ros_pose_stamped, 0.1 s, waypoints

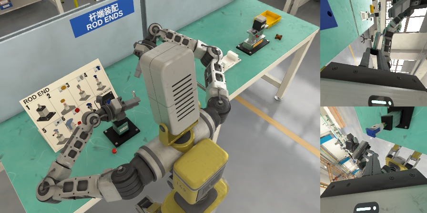R 413 -106 325, -30 76 -57, 0 -60 -80, 0. L 327 -27 274, -9 -98 -17, -31 -14 94, 20. Base. Camera -299 364 1100, 50 -41 -76, -66 -75 -2
right_pose: {position: {x: 0.4128, y: -0.1059, z: 0.3250}, orientation: {x: -0.885, y: -0.068, z: 0.138, w: 0.440}}
right_gripper: {position: 0.0000}
left_pose: {position: {x: 0.3272, y: -0.0266, z: 0.2745}, orientation: {x: 0.751, y: -0.150, z: 0.069, w: 0.639}}
left_gripper: {position: 0.0204}
base: {forward: 0.0000, left: 0.0000, turn_left: 0.000}

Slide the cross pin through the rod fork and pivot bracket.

right_pose: {position: {x: 0.4001, y: -0.0833, z: 0.3060}, orientation: {x: -0.903, y: -0.033, z: 0.070, w: 0.422}}
left_pose: {position: {x: 0.3181, y: -0.0064, z: 0.2511}, orientation: {x: 0.726, y: -0.086, z: 0.066, w: 0.679}}
left_gripper: {position: 0.0000}
base: {forward: 0.0000, left: 0.0000, turn_left: -0.001}
